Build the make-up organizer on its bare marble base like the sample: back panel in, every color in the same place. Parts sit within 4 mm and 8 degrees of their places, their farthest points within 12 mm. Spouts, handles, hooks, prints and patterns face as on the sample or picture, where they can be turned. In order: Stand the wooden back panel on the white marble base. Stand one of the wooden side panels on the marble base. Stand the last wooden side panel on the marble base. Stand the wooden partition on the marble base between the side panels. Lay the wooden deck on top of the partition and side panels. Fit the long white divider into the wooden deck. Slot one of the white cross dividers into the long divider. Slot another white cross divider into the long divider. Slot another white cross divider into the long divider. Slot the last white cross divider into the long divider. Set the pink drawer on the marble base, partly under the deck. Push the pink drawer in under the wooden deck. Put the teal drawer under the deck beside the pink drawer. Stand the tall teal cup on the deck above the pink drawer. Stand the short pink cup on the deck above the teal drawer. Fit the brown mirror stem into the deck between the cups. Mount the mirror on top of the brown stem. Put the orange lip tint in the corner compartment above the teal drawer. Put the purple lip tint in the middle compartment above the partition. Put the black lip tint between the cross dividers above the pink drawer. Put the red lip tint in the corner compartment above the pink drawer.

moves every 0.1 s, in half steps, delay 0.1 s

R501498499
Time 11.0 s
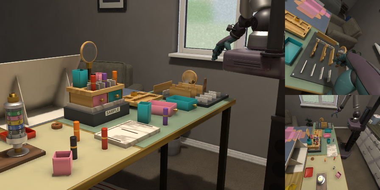C514 R609553667500600500435500576096t515488623i521606624m504606625r487607622l472604602e615426605

B505501500
B517504500
B528506500
B531507500
B522505500
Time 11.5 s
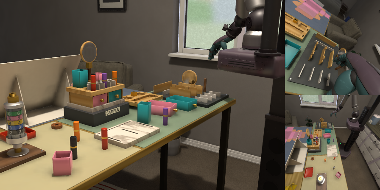C514 R601552673500600500435500576096t515488623i521606624m504606625r487607622l472604602e607426611

hold
hold
R510496493
hold
hold
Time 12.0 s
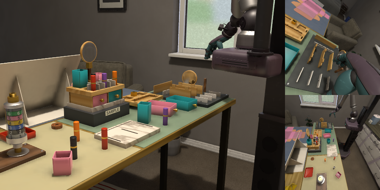C514 R601552674500600500435500576096t515488623i521606624m504606625r487607622l472604602e605426612

hold
hold
hold
hold
Rr500499500
Ri501500500m501500500r500482501l500495503
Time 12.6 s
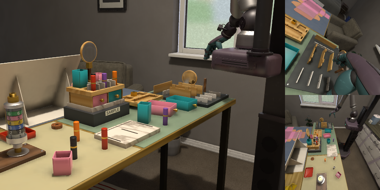C514 R600552674500600500435500576096t515488623i521606624m504606625r487607622l472604602e605426612

Ri502500500r501452490l503467506
Ri502500500m502500500r502438461l507440489
Rr502456449l507443460
Rl502470455
Rr501498481l500496471
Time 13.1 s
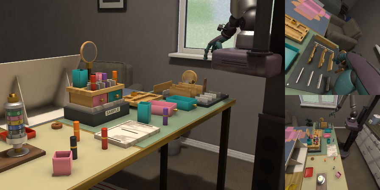C514 R600552674500600500435500576096t515488623i523606624m506606625r490541574l478537572e605426612

Rl501501489
R500498500t500504501i501494501m500495500r500500495l501500495
R492486506t500512501i500485501m500488500
R479472516i500486501m500488500
R456474539500496500500t500513500i500489500m500488500
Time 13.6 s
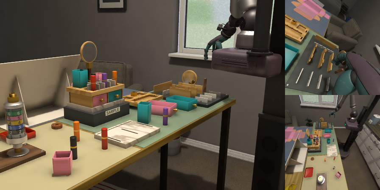C514 R599552675500600500435500576086t515496624i523594626m506598625r490540566l479539560e605426612

R432488559501494501500t500512500i500489500m500488500
R411510579501492501500t500513500i500489500m500488500
R400528587501492501500t500513500i500489500m500488500
R397540590501490501500t500512500i500488500m500488500
R397546590501490501500t500510500i500490500m500488500
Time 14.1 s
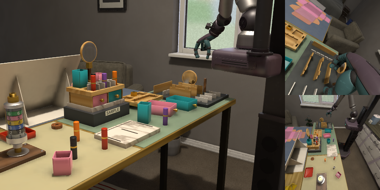C514 R584552689500600500432500573049t515514624i523578626m506580625r490540566l479539559e599429616

R399550589503490503500t500508500i500494500m500495500
R400552587503490503500t500502500i500497500m500495500
R399554586503490503500t500503500
R399556586503490503500t500502499i500497499m500497499
R400558587503490503500t500502500i500500499m500499500
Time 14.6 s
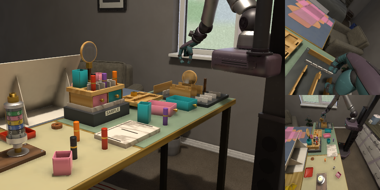C514 R563563707499600501427499568031t515523624i523569626m506569625r490540566l479539559e589444631

R401562586503488503500e453606557
R406568584503490503500i500501500e455616554
R408574581503490503500e458628551
R419582573501492501500i500500501e462634544
R433586561503494500500
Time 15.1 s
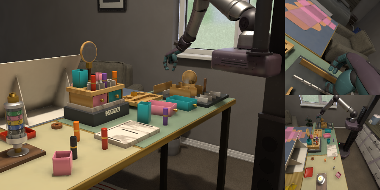C514 R541578726497600501421497562029t515524624i523569625m506569625r490540566l479539559e576472644

R454584541503496500500
R474574522
R490550510
hold
hold
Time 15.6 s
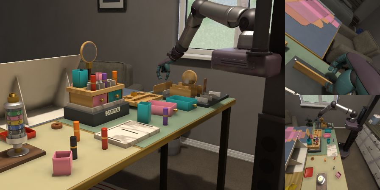C514 R535592732497600502420497560029t515525624i523569626m506569625r490540566l479539559e574488648

hold
hold
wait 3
R503496497
hold
R501496496
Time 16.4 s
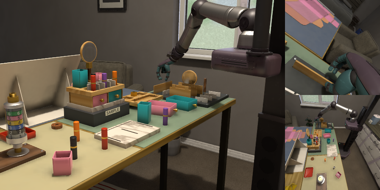C514 R535592732497600502420497560029t515525624i523569626m506569625r490540566l479539559e574488648

R501498496
hold
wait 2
R501516499t500505500i500494500m500495500
R501534499
R501550499t500505500i500494500m500495500
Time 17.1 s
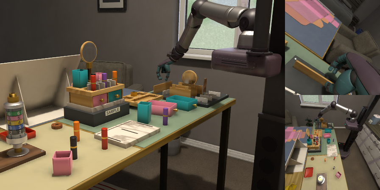C514 R535593732497600502420497560024t515527624i524566626m506566626r490540566l479539559e574490648

R501554501t500504500i500494500m500495500
R501548501t500504500i500494500m500495500
R501538499t500504500i500493500m500495500
R501522499t500504500i500493500m500495500
Rt500504500i500493500m500495500
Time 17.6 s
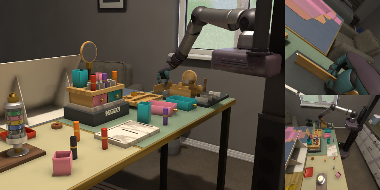C514 R535602732497600502420497560011t515533624i524558626m506559626r490540566l479539559e575497649

Rt500505500i500495499m500494500
Rt499505500m500494500
Rt500503499i499496499m500499499
Rt501510496i498492497m500497497r500500498l500501498
Rt502516494i497489496m500495496r500500497l501500497
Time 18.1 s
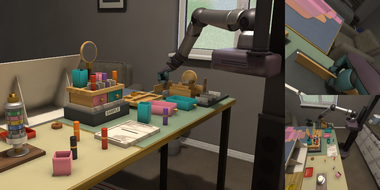C514 R535604732497600502420497560002t515536625i524552626m506553626r490540566l479539559e575498649

Rt502517494m500494497r500500497l501500497
Ri497489496m499494497r500500497l501501498
Rm499494497r500500497l501500498
R501488499l500500498
R501478499r500500497l500500498
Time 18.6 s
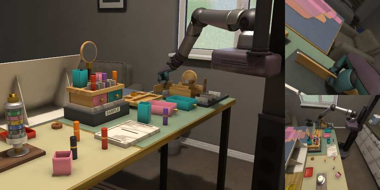C514 R535604732497600502420497560000t515537624i524551626m506552624r490540562l479540556e575498649

R501464499
R501458499t502517494r500501497l500501498
R503468497
hold
Rr500501499l500501498
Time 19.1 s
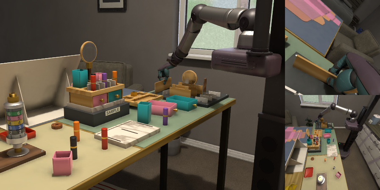C514 R535598732497600502420496560000t515537624i524551626m506552625r490541558l478541553e574493649

hold
hold
R497474489r500501499e503474497
R492450476e498446490
R481432447e491410475
R470434415
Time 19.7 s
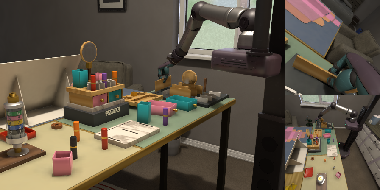C514 R534594731497600502420496560000t515537624i524551626m506552625r490542556l478541551e574489648

R460444387
R455456372
R454468365499502501500
R452476363
R452484360
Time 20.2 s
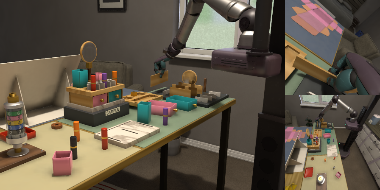C514 R526584710497600503421496561000t515537624i524551626m506552625r490542556l478542551e572467639

R452488358499502499500
R453490356499502499500t503517493m500495498r499501500
R453490356
R452490358500502500500
R454488362
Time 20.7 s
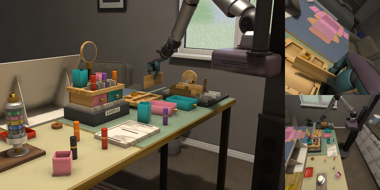C514 R515581679497600502421496562000t515537624i524550626m506553625r490543556l478542551e561454621

R452488363500504500500
R452488363e431486368
R452490363e441490364
R452488363499502501500
R452488363
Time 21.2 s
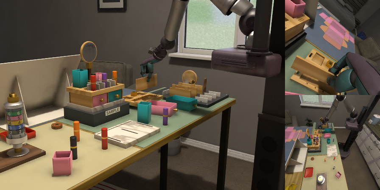C514 R506579653497600502422496563000t515537624i524550626m506553625r490543556l478542551e549451599

R454488362499504501500
R454490362
R452490360
R454490362500502500500
R454490362
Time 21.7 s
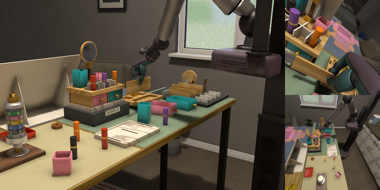C514 R494577622496600501424496565000t515537624i524550626m506553625r490543556l478542551e544451566

R452488363500502500500
R451488362
R452492360500502500500
R452496360
R454506362501502501500
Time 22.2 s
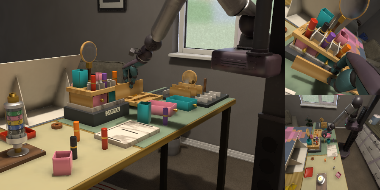C514 R485575597496600502425496566000t515537624i524550626m506553625r490543556l478542551e547454544

R452516363500502503500
R455536369
R458556380499502501500
R468580402
R476594429t504517494m499494497
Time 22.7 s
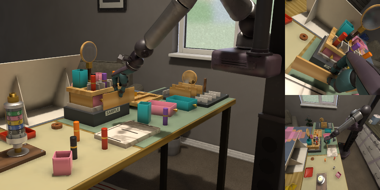C514 R475580570495600502426495567000t515537624i524550626m506553625r490543556l478542551e553467520

R487592458
R495576479
R501548493
R503524500
hold
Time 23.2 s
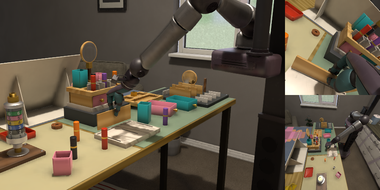C514 R472597560495600502426496567000t515537624i524550626m506553625r490543556l478542551e551484513

R501500501
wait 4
R503498503
hold
hold
R501498501
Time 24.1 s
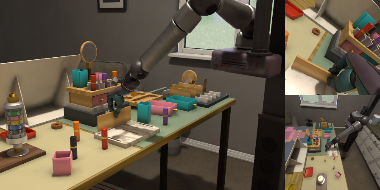C514 R472598560495600501426496567000t515537624i524550626m506553625r490543556l478542551e551485513

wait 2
R503498500504504501500
R504500498509506502500
R506500497510508504500
R504502496
R504504498
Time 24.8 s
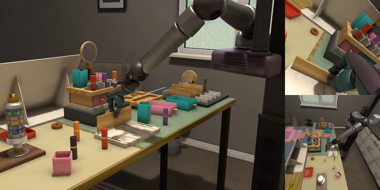C514 R472598560494600506428492569000t515537624i524550626m506553625r490543556l478542551e554488509

R501504501
R501506501
hold
R503506500
R503510500
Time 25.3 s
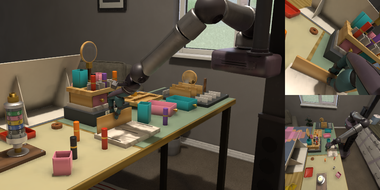C514 R472599560494600507429491569000t515537624i524550626m506553625r490543556l478542551e555491508

R503512500
R500514500
R501516501
R501496501
hold
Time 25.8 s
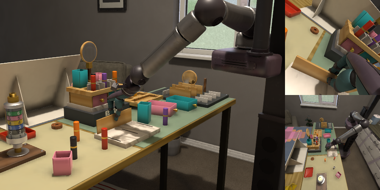C514 R472601560493600506429491569000t515537624i524550626m506553625r490543556l478542551e554493508

hold
hold
hold
hold
Rt505524490i496487494m500491496
R503496503497500503500t506530485i495483492m500488493
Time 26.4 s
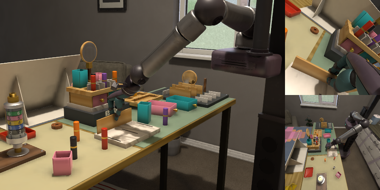C514 R472601560494600507429491569000t515537624i524550626m506553625r490543556l478542551e555493508

R504498504494500503500
R503502503t506531485m498488493
R503504503
R503508503
R503510500
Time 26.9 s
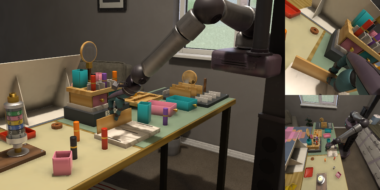C514 R472601560492600504429492570000t516538624i523550626m509552625r490543556l478542551e554492509

R504512498
R503514500
R504516501m496487493
R504516501
hold
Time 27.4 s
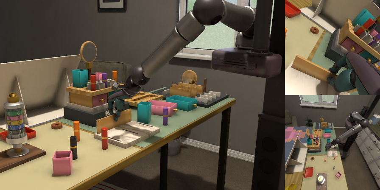C514 R472602560492600504429492570000t516539624i523551626m509553625r490543556l478542551e553493509

R504512498
hold
hold
hold
hold
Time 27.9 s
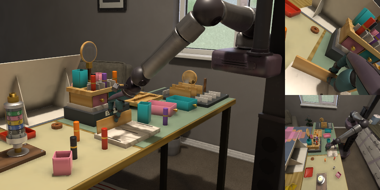C514 R472603560492600504429492570000t516539624i523551626m509553625r490543556l478542551e553493509

R506508500501500501500
R506508500503500506500
R507510498t507530485m496486492
R506514500
R506518500
R504520501
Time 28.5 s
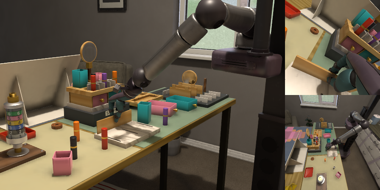C514 R472603560490599505429489569000t516539624i523551626m507553625r490543556l478542551e555495507

R504522501
R504524501
Rt503529487m498486493
R504524501
hold
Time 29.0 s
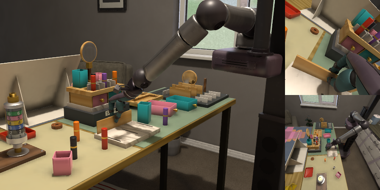C514 R472603560489599505429488569000t514539623i523551626m506553625r490543556l478542551e555496506

hold
R507514501t504525489i496485493m501488494
R507502501t502511497i499494498m501495498
R507482501t500499500i498501500m499501500
R504458501t498498499i496503500m497503500
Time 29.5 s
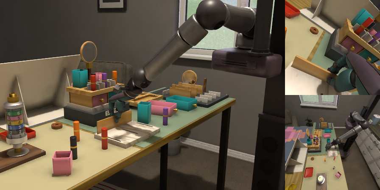C514 R472603560490599505429489570000t515538624i526551626m507553625r490543556l478542551e555496506

R509428511500498500500t499496500i498504500m499504500
R516402523500496500500t500488499i499518499m499514500r500498503l500499503
R533400550500488500500t501484500i501525498m500514501r500497504
R551412574501480499500t501490500i501517498m501511500r500498507l501498506
R565434598500468497500t500498500i501507499l501499504
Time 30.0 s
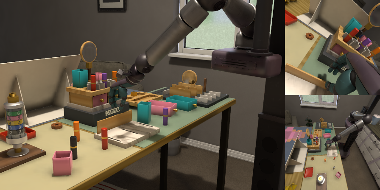C514 R475588565490599505426489567030t515523624i523568625m505567625r490541560l478540553e556481509

R572450608500460497500i500499501r500500504l500500502
R575464613499456499500l500500502e454390662
R577474612499454499500r500500502l501499502e460414667
R577482612499452499500l501499503e466436670
R578486610499452499500e473454668
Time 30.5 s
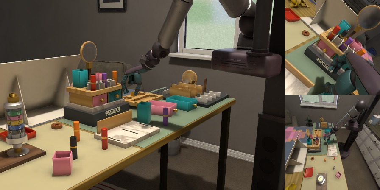C514 R489579587490599503411490544032t515523624i523570625m506570625r490540565l479539558e548457536

R579490612499452499500e480468664
R581490613499454499500e488480655
R579492614500454497500e494492645
R579492614498454496500e498502635
R579492614500452497500e501510626
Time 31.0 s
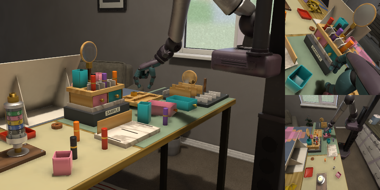C514 R505577610491600500401491512032t515523624i523570625m506570625r490540566l479539560e544450568

R582492614500452497500e503518617
R582492614500452497500e504526610
R582492614500454497500e506532606
R581492616500454497500e507538602
R581492616501454496500
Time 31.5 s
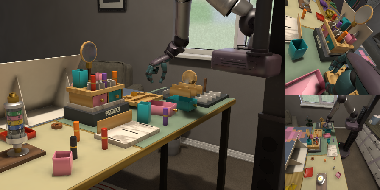C514 R522575636493600497403493476032t515523624i523570625m506570625r490540566l479539560e545455597

R581492616501454496500
R579492614501454499500
R582492614501454499500
R581494613501454499500
R581496616501452499500
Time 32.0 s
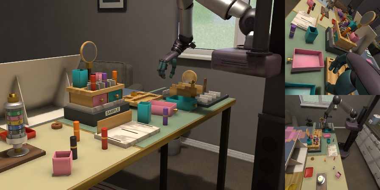C514 R538574660496600497416495445032t515523624i523570625m506570625r490540566l479539560e550465616

R579502614501454499500
R580508614501456499500
R578518613501462499500
R571534603501470499500
R560550585503480500500
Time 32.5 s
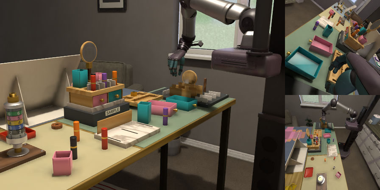C514 R552575681498600496435496425032t515523624i523570625m506570625r490540566l479539560e557476632

R540558556
R524558530501494501500
R509542511
hold
hold
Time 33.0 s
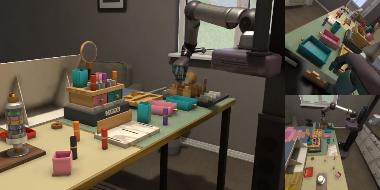C514 R558586691498600497440496420032t515523624i523570625m506570625r490540566l479539560e565490643

R501500499
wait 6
R501522496t500503501i500495500m500496501
R501546496501502499500
R501568496t500504500i500495500m500495500
R503574497t500505500i500495500m500494500
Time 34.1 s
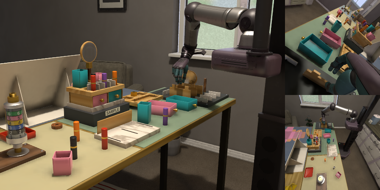C514 R558591691498600497440497420026t515526625i523566625m506567626r490540566l479539560e565494643

R503568497t500505500i500495500m500494500
R501554496t500504500i500495500m500494500
R500532497t500505500i500494500m500494500
Rt500505500i500494500m500494500
R501504499t500505500i500494500m500494500
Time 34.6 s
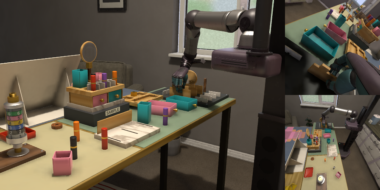C514 R558602691498600497440497420012t515532625i523559626m506559626r490540566l479539560e566501645

Rt500505500i500494500m500494500
Rt500502499m500498499
Rt501507497i499497498m500497497l500500499
Rt502514495i499495497m500494496r500500497l501500498
Rt502519493i498493496m500492496l501500497
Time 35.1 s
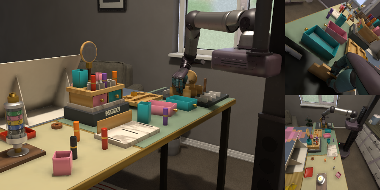C514 R558603691498600497440497420003t515535624i523553626m506553625r490540566l479539559e566502645

Rt502517494r500500497
R501496499r500500497l501500497
R501488499
R501478499r500500497l500501498
R501466499r500501497l500500498
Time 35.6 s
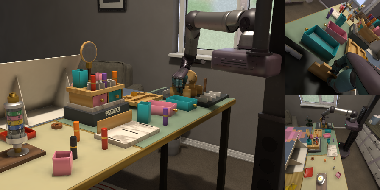C514 R558602691498600497440497420002t515537624i523553625m507553625r490540561l479539555e566502645

R501460499
R501468499r500501497l500501498
R501480499
hold
R501496499r500501499l500501499
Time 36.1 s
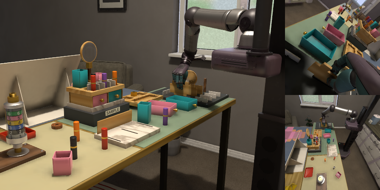C514 R559597691498600498440497420002t515537624i523553625m507553625r490541557l479540552e565497644

hold
hold
R501474490r500501499l500501499
R499450477
R495430446
R492428414
